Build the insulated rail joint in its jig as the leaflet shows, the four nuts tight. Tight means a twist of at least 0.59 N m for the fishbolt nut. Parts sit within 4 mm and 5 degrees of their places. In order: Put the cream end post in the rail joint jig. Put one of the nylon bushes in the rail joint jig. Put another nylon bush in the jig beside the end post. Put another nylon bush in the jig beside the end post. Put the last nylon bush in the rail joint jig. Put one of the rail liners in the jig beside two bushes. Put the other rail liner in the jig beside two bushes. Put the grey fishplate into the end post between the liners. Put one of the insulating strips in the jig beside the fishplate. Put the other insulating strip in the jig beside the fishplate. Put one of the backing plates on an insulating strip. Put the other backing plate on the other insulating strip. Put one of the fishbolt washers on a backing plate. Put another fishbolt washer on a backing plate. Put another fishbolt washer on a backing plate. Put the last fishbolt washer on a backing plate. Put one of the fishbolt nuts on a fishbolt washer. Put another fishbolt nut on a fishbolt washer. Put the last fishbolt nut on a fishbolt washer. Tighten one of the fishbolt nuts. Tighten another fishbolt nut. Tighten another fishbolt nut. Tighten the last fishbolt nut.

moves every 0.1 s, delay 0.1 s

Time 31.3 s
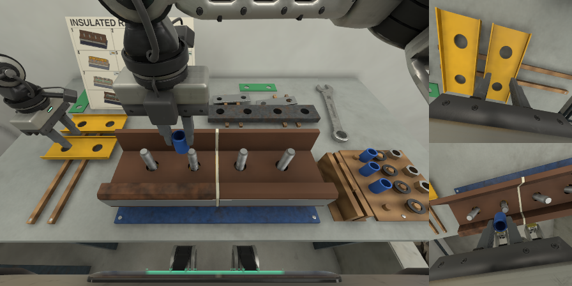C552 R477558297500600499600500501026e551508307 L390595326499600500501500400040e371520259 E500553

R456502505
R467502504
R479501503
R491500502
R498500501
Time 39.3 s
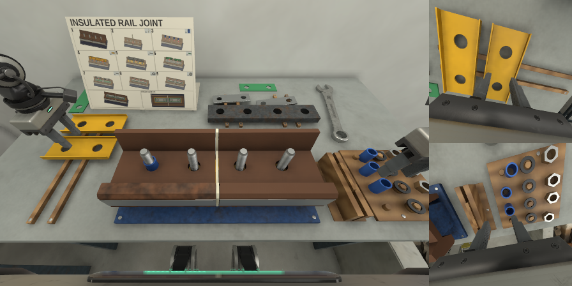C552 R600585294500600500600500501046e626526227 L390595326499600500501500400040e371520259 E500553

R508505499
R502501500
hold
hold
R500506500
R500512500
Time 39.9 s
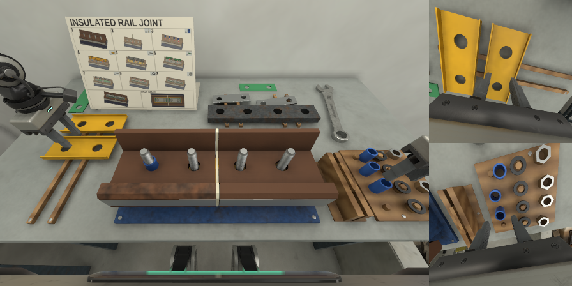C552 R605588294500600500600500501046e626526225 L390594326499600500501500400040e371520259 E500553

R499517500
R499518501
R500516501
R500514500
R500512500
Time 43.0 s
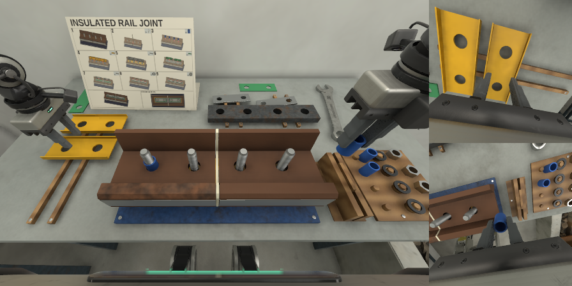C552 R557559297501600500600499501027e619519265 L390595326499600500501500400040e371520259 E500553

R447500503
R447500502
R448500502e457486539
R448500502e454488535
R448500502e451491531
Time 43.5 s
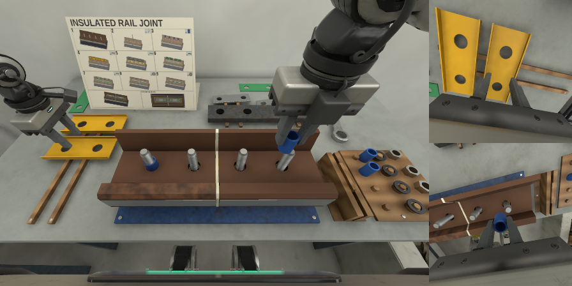C552 R528559298500600499600500501027e599513291 L390595326499600500501500400040e371520259 E500553

R447501502
R447501502
R448501502
R452502503
R457503503
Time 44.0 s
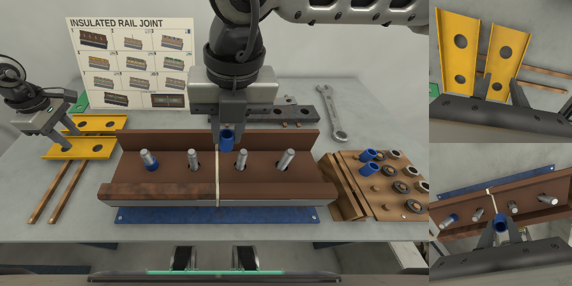C552 R499559299500600499600500501027e570509305 L390595326499600500501500400040e371520259 E500553

R468503502
R480502501
R491500500
hold
R500500500
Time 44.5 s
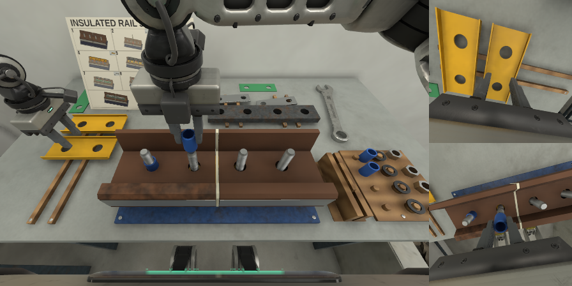C552 R484560299500600500600500501027e555509307 L390595326499600500501500400040e371520259 E500553

hold
R500501500
R501505500
R501509499
R500512499
R500515500
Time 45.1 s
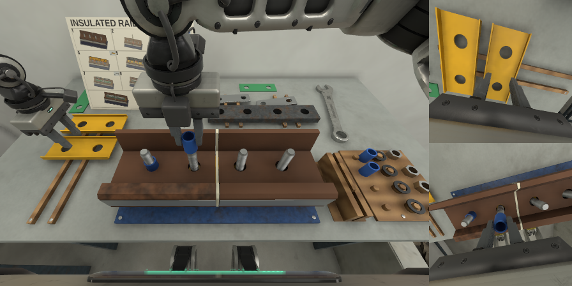C552 R484562299500600500600500501027e555510307 L390595326499600500501500400040e371520259 E500553

R500521500
R500526500
R500528500
R500527500
R500520500501500500500
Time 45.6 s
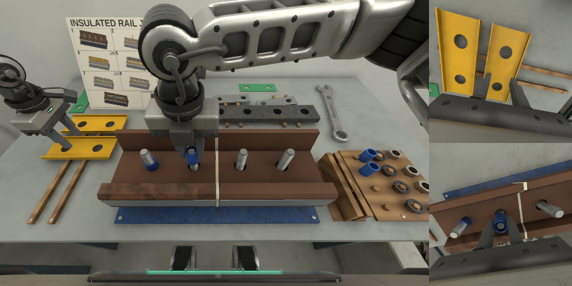C552 R484574299500600499600500501027e555516308 L390595326499600500501500400040e371520259 E500553

R500513500
R500507500
R500504500500500500510
hold
hold
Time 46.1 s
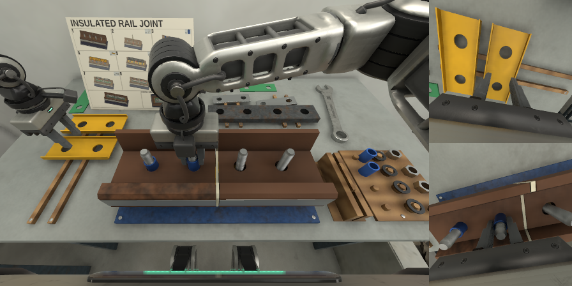C552 R484581299500600501600500501028e555519309 L390595326499600500501500400040e371520259 E500553

hold
hold
hold
R501493500
R501486500
R500484499
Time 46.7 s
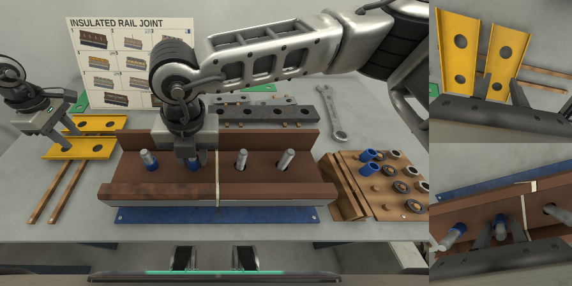C552 R484580299500600500600500501037e555519309 L390595326499600500501500400040e371520259 E500553

R500486499
R500491500
R500496501
hold
hold
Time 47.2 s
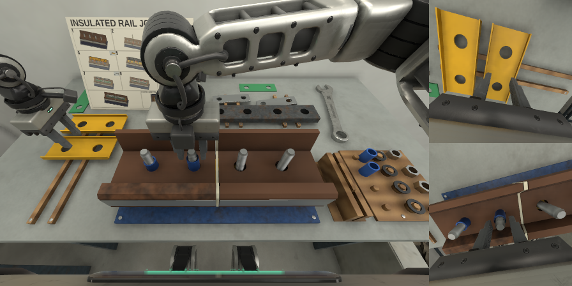C552 R484574299500600500600500501037e555516308 L390595326499600500501500400040e371520259 E500553

R500500499499500500485
hold
R500500500500500500500
hold
R500501500
R500504500
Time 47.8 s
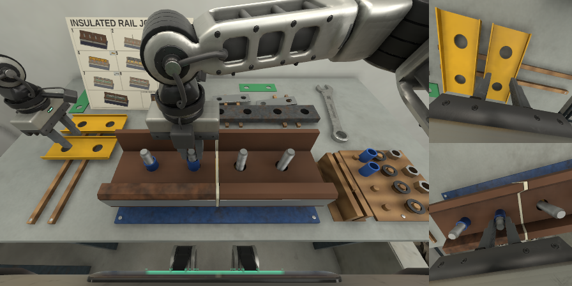C552 R484574299500600500600500501022e555516308 L390595326499600500501500400040e371520259 E500553

R500508500
R500511500
R500511500
R500515500
R500517500
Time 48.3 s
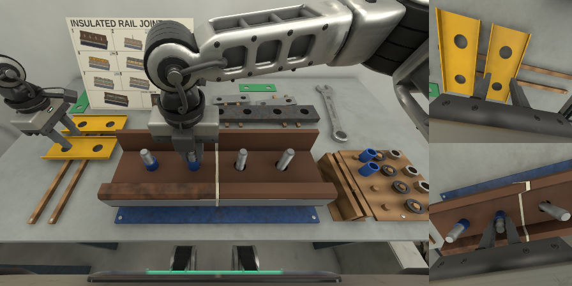C552 R484577299500600500600500501022e555517309 L390595326499600500501500400040e371520260 E500553

R500517500
R500516500
hold
R500514500
hold
hold
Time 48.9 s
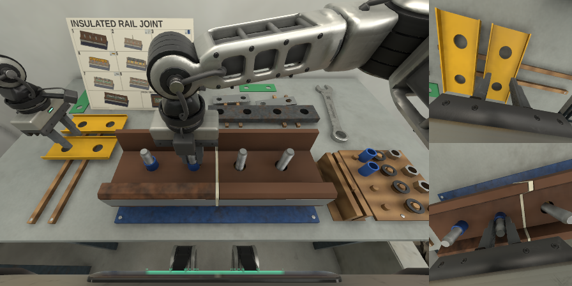C552 R483579299500600501600500501022e555518309 L390595326499600500501500400040e371520260 E500553

R500506500
R500495500
R500477500
R503459500500500500524
R515458501
R528466502
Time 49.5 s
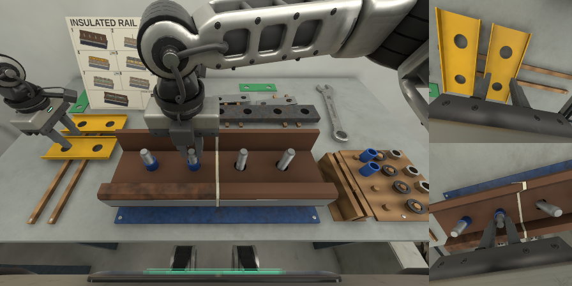C552 R484569299500600500600500501033e556513308 L390595326499600500501500400040e371520259 E500553

R542482503
R551496503
R554503503
R554504503
R554503503
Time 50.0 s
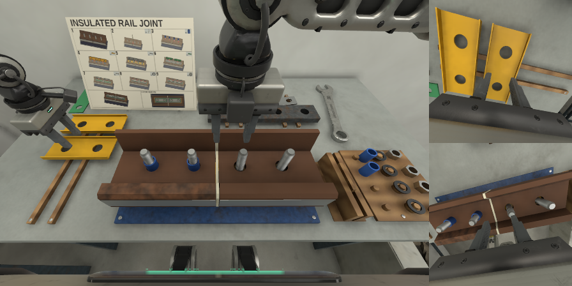C552 R507561301500600500600500501046e579511302 L390595326499600500501500400040e371520259 E500553

R554503503e550506469
R554503503
R554503503
R554503503
R554502503
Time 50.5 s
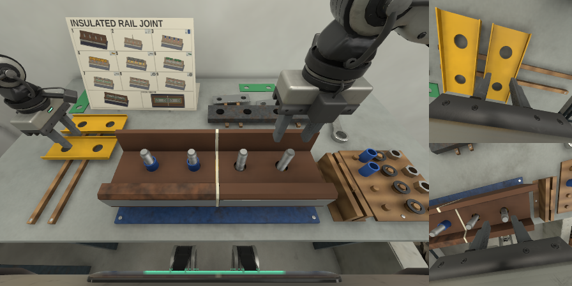C552 R537563302500600500600500501046e606516285 L390595326499600500501500400040e371520259 E500553

R554503503
R554505504
R553509504
R552513503
R549520503
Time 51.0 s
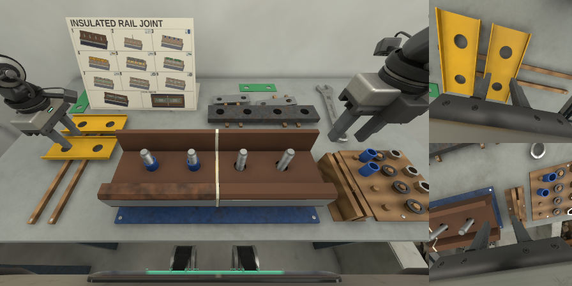C552 R566565304500600500600500501046e622522260 L390595326499600500501500400040e371520259 E500553

R547526503
R545530503
R544531503
R541529502
R537527502
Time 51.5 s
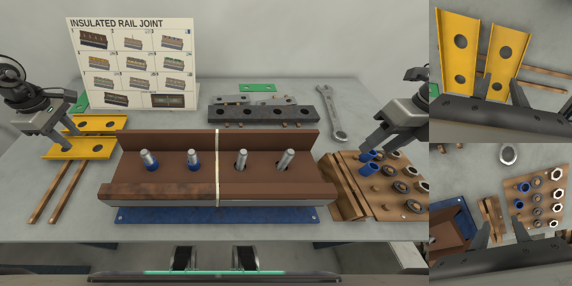C552 R592580306500600499600500501046e626526243 L390595326499600500501500400040e371520259 E500553

R527520502
R517513501
R508506500
hold
hold
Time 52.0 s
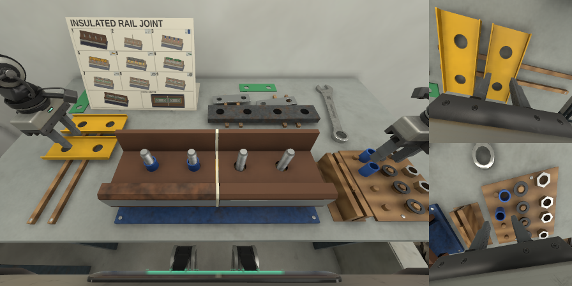C552 R605589307500600500600500501046e626526238 L390595326499600500501500400040e371520259 E500553

hold
hold
R499505500
R499511500
R499516500
R499518499
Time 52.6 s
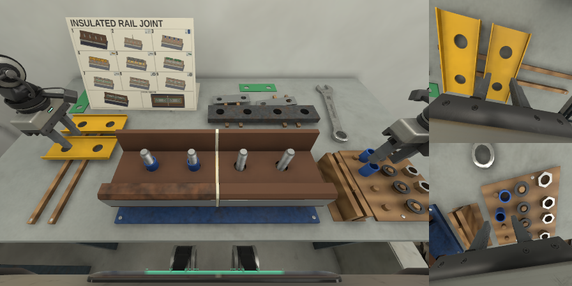C552 R605591307500600500600500501046e626527239 L390595326499600500501500400040e371520259 E500553

R499516499
R500514500
R500511500
R500509500
R500506500
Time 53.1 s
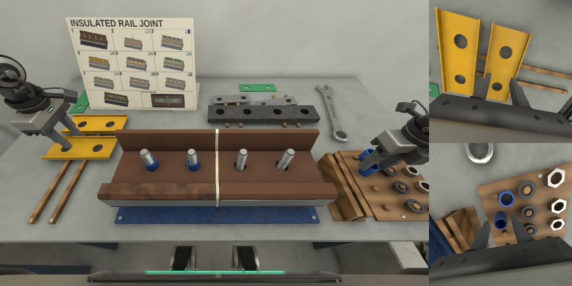C552 R605600306500600500600500501046e626527240 L390595326499600500501500400040e371520259 E500553

hold
R500501500
R500500500500500500460
R500500500500500500460
R500500500500500500460
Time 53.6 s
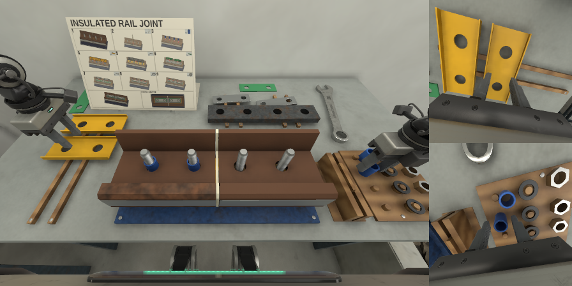C552 R605601307500600500600500501044e626527240 L390595326499600500501500400040e371520259 E500553

R500500500500500500490
R500500500500500500490
R500500500500500500490
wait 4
R500491500
R499481500
R494468500
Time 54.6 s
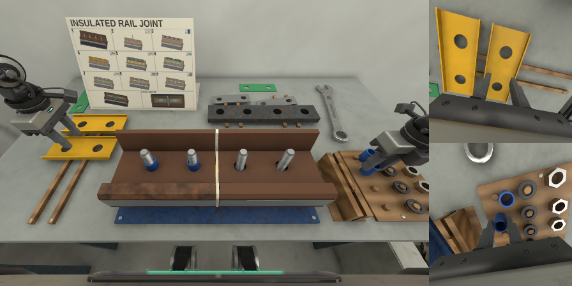C552 R605599306500600500600500501027e626527240 L390595326499600500501500400040e371520259 E500553

R487459499
R476457498
R466460497
R459464497
R456466497
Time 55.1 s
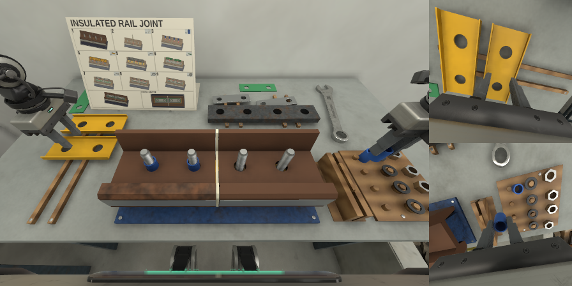C552 R592577305501600500600499501027e626526241 L390595326499600500501500400040e371520259 E500553

R455467497e495492528 Le501500500
R454470497e493488532
R452475497
R449481496
R447488496
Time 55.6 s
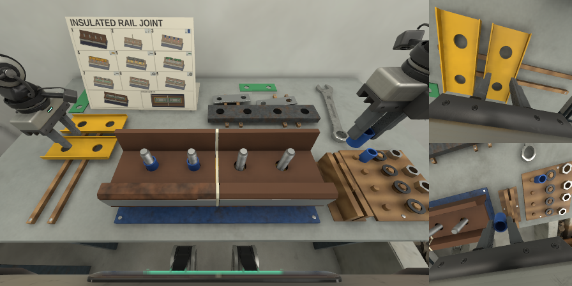C552 R567561304501600500600499501027e623521257 L390595326499600500501500400040e371520259 E500553

R445494496500500501500
R445498496
R445500496e466487544
R445501496e461486542
R445502496e458488539
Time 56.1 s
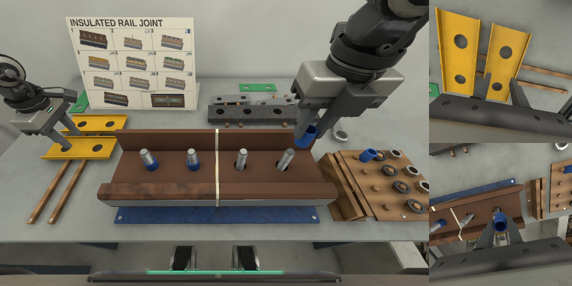C552 R537559301501600500600499501027e608515282 L390595326499600500501500400040e371520259 E500553

R448503497
R453503497
R465502497
R478502498
R490501500
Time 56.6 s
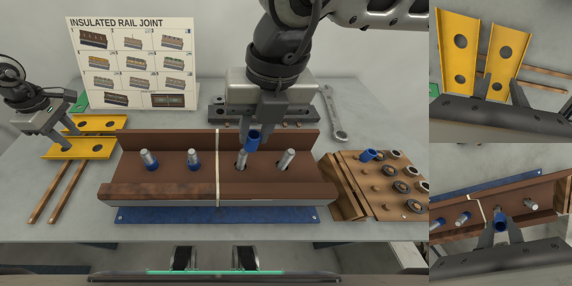C552 R513560299500600500600500501027e586510299 L390595326499600500501500400040e371520259 E500553

hold
R500500500
hold
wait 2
R500504500
R500509501
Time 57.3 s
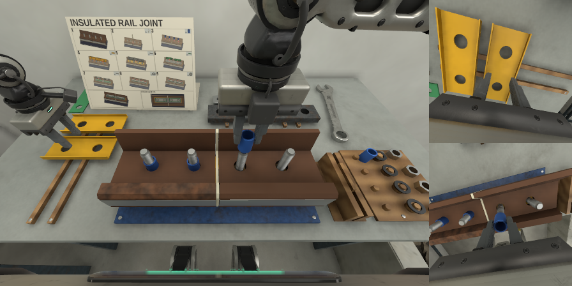C552 R511560299500600500600500501027e583510300 L390595326499600500501500400040e371520259 E500553

R500513501
R500516500
R500521500
R500526500
R500528500
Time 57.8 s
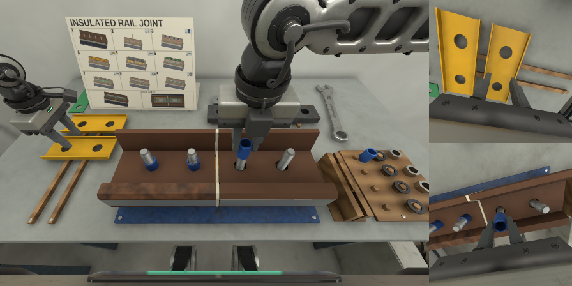C552 R511568299500600500600500501027e583514301 L390595326499600500501500400040e371520259 E500553

R500526500
R500520500
R500513500
R500506500
R500504500500500500510
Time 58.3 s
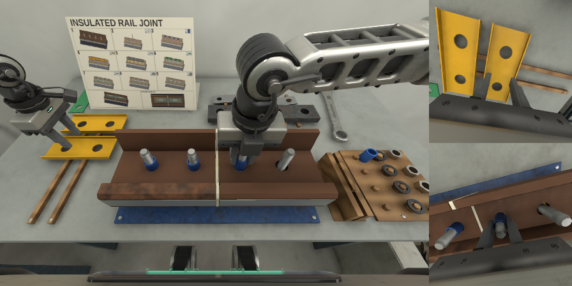C552 R511580299500600500600500501027e583521302 L390595326499600500501500400040e371520259 E500553

hold
hold
hold
hold
hold
R500493500
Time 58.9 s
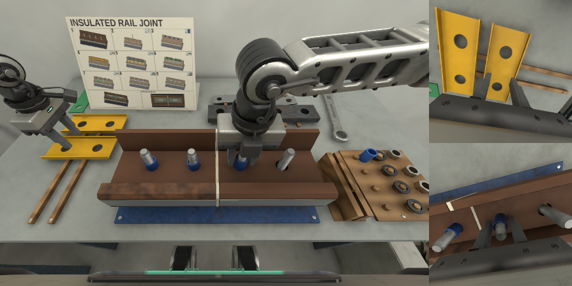C552 R511581299500600500600500501037e583521302 L390595326499600500501500400040e371520259 E500553

R501486500
R500484500
R500486499
R500492500
R500497500
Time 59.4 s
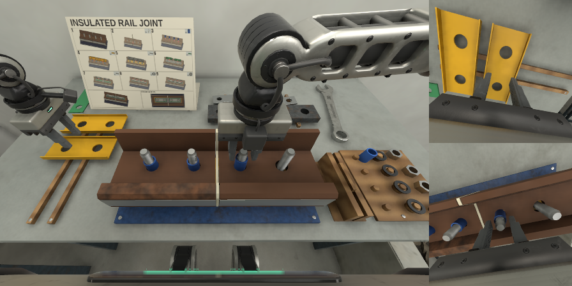C552 R511574299500600500600500501037e583518302 L390595326499600500501500400040e371520259 E500553

R500499500
R500499500501499500485
R500500500
R500501500500500500500
hold
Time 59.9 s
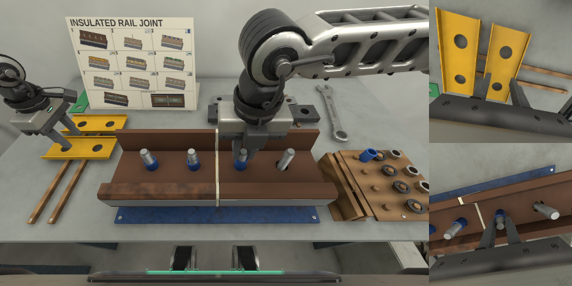C552 R511574299500600501600500502022e583518302 L390595326499600500501500400040e371520259 E500553

hold
R500504500
R500508500
R500510500
R500511500
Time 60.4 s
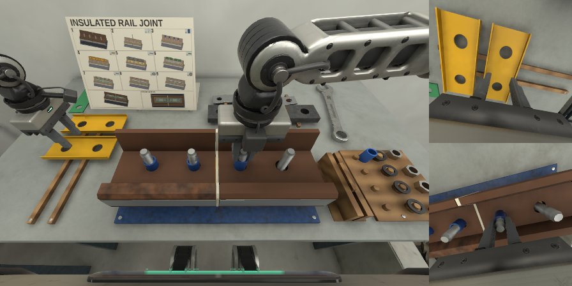C552 R511576299500600501600500501022e583519302 L390595326499600500501500400040e371520259 E500553

R500515500
R501516500
R501516500e500505500
R501515500
R500514500
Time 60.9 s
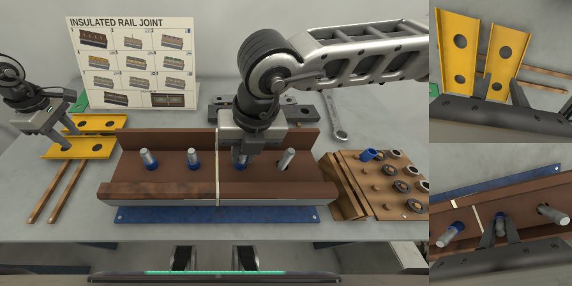C552 R511578300500600501600500501022e583519302 L390594326499600500501500400040e371520260 E500553

hold
hold
R501505500
R501495500
R500475500
R502458500500500500524
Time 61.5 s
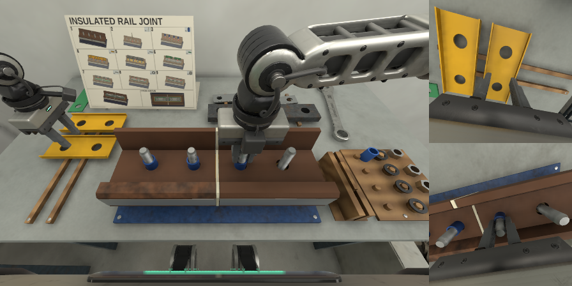C552 R511577299500600500600500501022e583518302 L390594326499600500501500400040e371520259 E500553

R515459502500500500500
R531468506
R544484508
R551498509
R554504510
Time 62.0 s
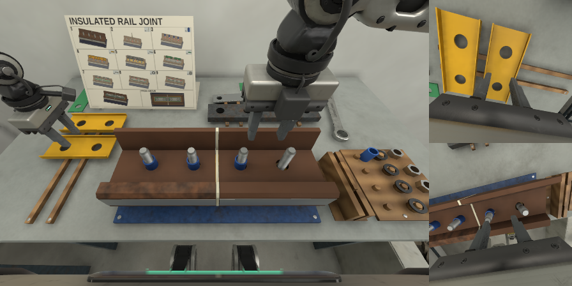C552 R523559302500600501600500501046e595512294 L390594326499600500501500400040e371520259 E500553

R554505510
R554505510
R554505510e528508460
R553506511e524508461
R553508510e519508463
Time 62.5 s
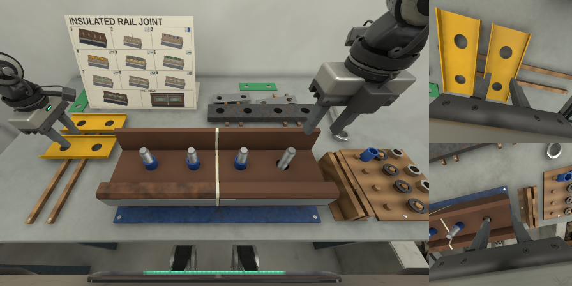C552 R553562307499600500600501501046e615518273 L390594326499600500501500400040e371520259 E500553

R553513510
R551517510
R548522510
R547526509
R547528509
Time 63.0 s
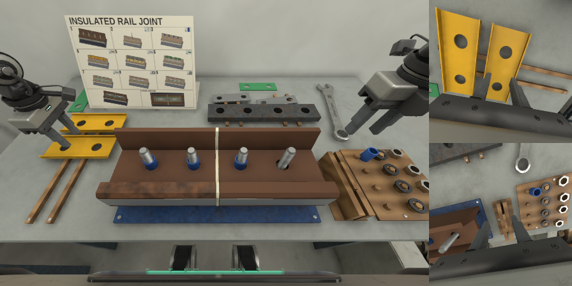C552 R581570313499600500600501501046e624523255 L390593326499600500501500400040e371520259 E500553

R546528509
R543527508
R539525507
R529518506
R518511504
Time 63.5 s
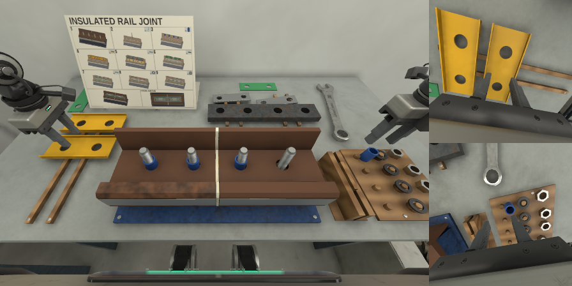C552 R605585317500600500600500501046e625526248 L390593326499600500501500400040e371520259 E500553

R508506502
hold
R500500500
hold
hold
hold
